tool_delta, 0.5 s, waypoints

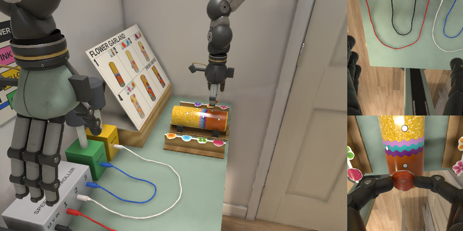R 145 423 793, 0 100 0, 24 0 97, 24, tips 0 -24 129, 23 98 133, 0 18 131, -23 98 133. L -158 249 294, 0 100 0, 25 0 97, 126, tips 0 76 145, 23 -74 147, 0 -74 147, -23 -74 147. Base. Camera 556, 0 52 85, 100 0 0

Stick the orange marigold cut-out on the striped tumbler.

R499501531506500500497t500501500i500500500m500498499r500500500 L500500500500500500500 B500501500
